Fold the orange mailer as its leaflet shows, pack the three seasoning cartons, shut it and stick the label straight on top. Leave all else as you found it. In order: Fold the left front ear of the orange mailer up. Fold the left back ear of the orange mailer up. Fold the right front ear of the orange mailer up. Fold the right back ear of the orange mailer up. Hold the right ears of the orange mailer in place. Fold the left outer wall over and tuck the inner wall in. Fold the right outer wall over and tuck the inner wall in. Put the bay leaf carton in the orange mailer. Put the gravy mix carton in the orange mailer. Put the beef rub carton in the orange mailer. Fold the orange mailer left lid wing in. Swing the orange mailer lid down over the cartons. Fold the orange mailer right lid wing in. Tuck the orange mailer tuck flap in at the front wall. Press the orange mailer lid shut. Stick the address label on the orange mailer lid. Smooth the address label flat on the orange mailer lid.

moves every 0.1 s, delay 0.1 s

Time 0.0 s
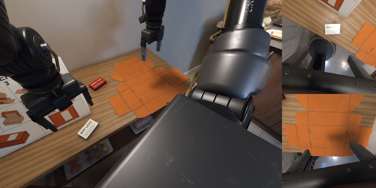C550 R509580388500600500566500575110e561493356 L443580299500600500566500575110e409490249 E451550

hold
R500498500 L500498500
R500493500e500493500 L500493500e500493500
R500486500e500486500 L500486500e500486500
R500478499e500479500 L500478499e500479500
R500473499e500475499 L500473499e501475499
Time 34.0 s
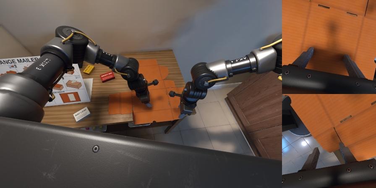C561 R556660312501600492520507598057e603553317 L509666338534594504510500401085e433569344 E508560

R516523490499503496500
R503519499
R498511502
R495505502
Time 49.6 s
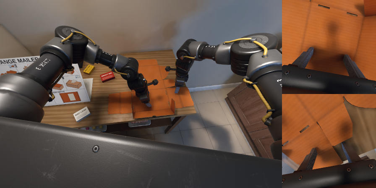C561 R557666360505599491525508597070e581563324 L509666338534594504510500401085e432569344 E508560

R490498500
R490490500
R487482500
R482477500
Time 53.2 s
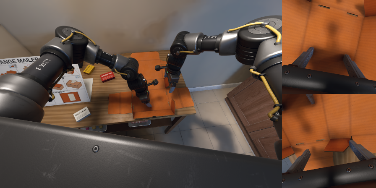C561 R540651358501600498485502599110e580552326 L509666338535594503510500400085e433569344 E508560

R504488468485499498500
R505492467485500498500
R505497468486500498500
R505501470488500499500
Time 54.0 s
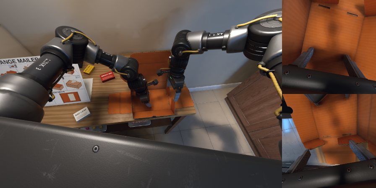C561 R542646337504597477485524596110e583547325 L509666338534594504510500401085e433569344 E508560

R502510488505500501500
R502513495509500501500
R501511502505500501500
R500507508498500500486
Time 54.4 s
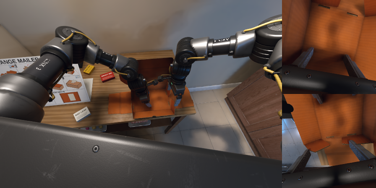C561 R542648333503599486485515598109e588549324 L509666338534594504510500401085e433569344 E508560

R499505512495500500500
R499506514496500500473
R499509514497500500500
R499511514497500500460
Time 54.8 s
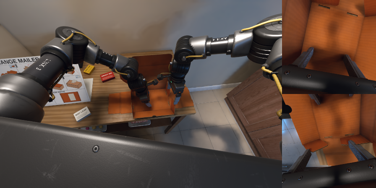C560 R542648336503599484485517597106e587549325 L509666339534594504510500401085e433569345 E508560

R499513513499500500500
R499514512504500501464
R500514510510500502500
R501513508515500503479
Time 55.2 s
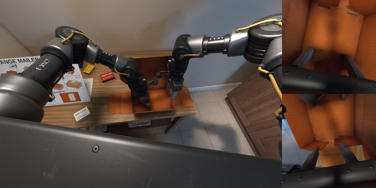C561 R541649340503599486485514598054e585550325 L510666338535594504510500401085e433569344 E508560

R501511505513500503500
R501509503
R501509501502500501500
hold
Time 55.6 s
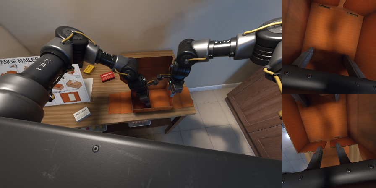C561 R541650342500600501485499599038e590551324 L509666338534594504510500401085e433569344 E508560

hold
hold
R501514500e497507501 L501499500501506502494
R501519499499500500493e496510501 L500483500502514504487
R502520499e496511501 L497468498503519505500
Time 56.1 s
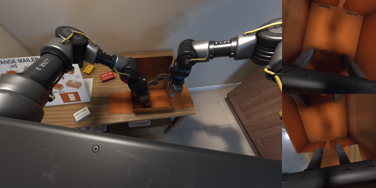C561 R541650342500600501485499599035e589550323 L509665338533594503506501400074e434566345 E508560

R502520499 L492459497503520505493
R501519499 L486462494503519505500
L482466494503520505494
L477471493502520505500
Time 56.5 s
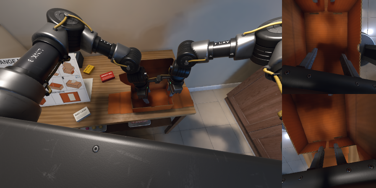C561 R541651343500600503485497599028e589550324 L505651336528596499480505402059e434552347 E508560

L471476493502520505493
R502518498 L466481492502520505500e481472499
L464486492502520504494e480475498
L462490493502520505500
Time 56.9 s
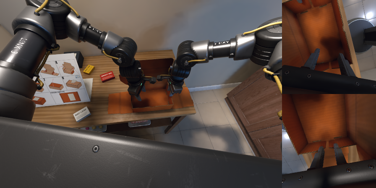C561 R541651342500600503485497599028e589550324 L496642332522598497458507410052e429543347 E508560

L461495494502519505493
L460499495503519505500
L459503497503519505494
L459506498503520505500
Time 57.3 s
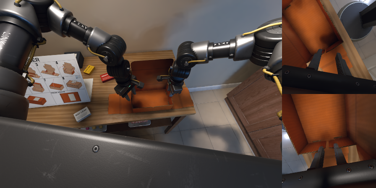C561 R541652342500600503485497599028e589551324 L481640329515599496436507424039e421538346 E508560

L459508499502520505493
L460511501502520505500
L462515504502519505493e473512495
L463519506503519505500e473519494
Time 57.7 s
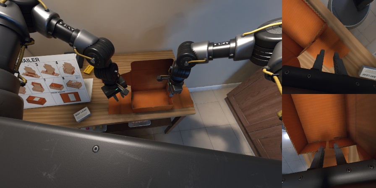C561 R541652342500600503485497599028e589551324 L465642328508600497418505443026e411538344 E508560

L464522508503520505494e472524493
L465524509503520505500e475524493
L466524510502520505495e472527491
L466525510503519505500
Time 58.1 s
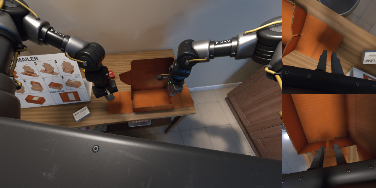C561 R541650342500600503485497599028e590550324 L451648329502600499406501467013e401544341 E508560

L467525510503518504500
L478517508502513503500
hold
hold
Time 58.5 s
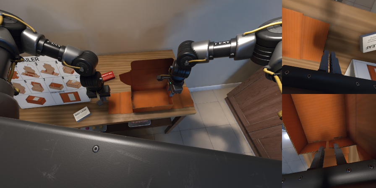C561 R541651342501600503485497599028e590550324 L439657332497600503401497490006e392553337 E508560

hold
hold
hold
hold
L502502503
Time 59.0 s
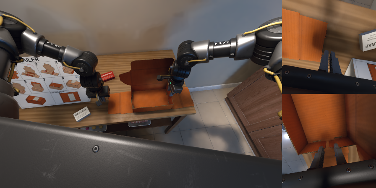C561 R541651342500600503485497599028e589550324 L439657332496600503401497490006e392553337 E508560

L502503503
hold
hold
hold
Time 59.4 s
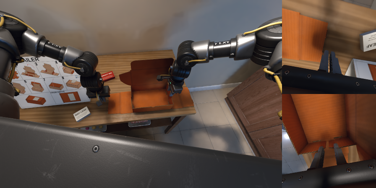C561 R541651342500600503485497599028e589550324 L439657332496600503401497490006e392553338 E508560

L501514503
L500527503e498527496
L500530502e497531495
L500522502
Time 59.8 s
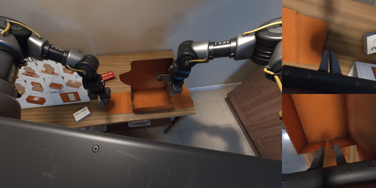C561 R541651342500600503485497599028e589550324 L439665332496600503401497490006e392560337 E508560

L502513502
L503508502
L505504503
L507504503
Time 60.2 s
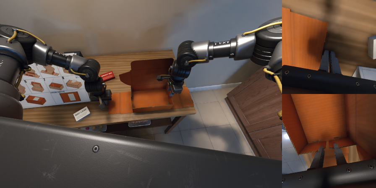C561 R541651343500600503485497599028e589550324 L439667333496600503401496490004e392563337 E508560

L511503503
L514503504
L512501504
L509499504
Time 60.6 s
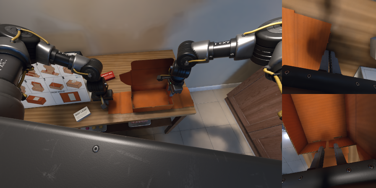C561 R541651343501600503485497599028e590550324 L441667333495600503401495490003e395563338 E508560

L509496503
L509494503
L510491504
L511488504
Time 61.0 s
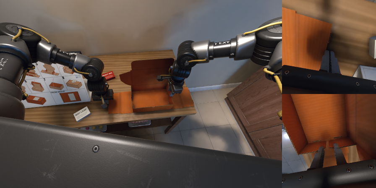C561 R541651342501600503485497599028e590550324 L442665333494600503401495490002e396562338 E508560

L513485504502500496500
L515484504504500495500
L519482504505501494500
L522481505506501493500
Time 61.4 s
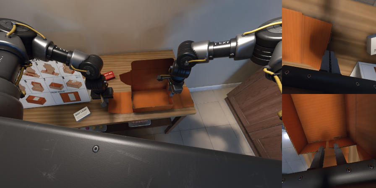C561 R541651343501600503485497599028e590550324 L444659333497600507401498490001e396558339 E508560

L527482505506501492500
L528486505506501492500
L523493505504501494500
hold
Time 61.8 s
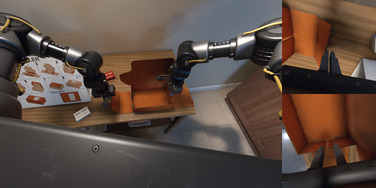C561 R541651343501600503485497599028e590550324 L450653334504599514401505491005e396555339 E508560

hold
hold
R502518498 L487497502502500497500
L473495502504501495500e452497476
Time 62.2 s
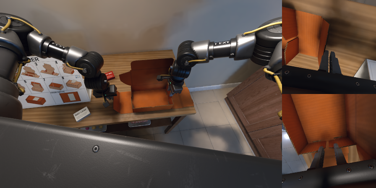C561 R540651342500600503485497599028e589550324 L450653334507599515401508492005e394556338 E508560

L461506502506501493500e432507461
L460522502506502493500e435519453
L473537504504501495500e458529463
L490541506
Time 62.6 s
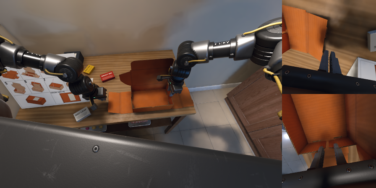C561 R541651343501600503485497599028e590550324 L438657334514597521401516494006e376558327 E508560

L506529505501500500500
L512514504501500500500
L515500504502500499500
L515493504501500498504
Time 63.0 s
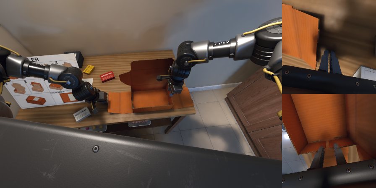C561 R540651342500600503485497599028e589550324 L439666335516596524402518494006e373567324 E508560

L518485503500501498500
L521479504500501498508
L525477505
L531481506501500499508
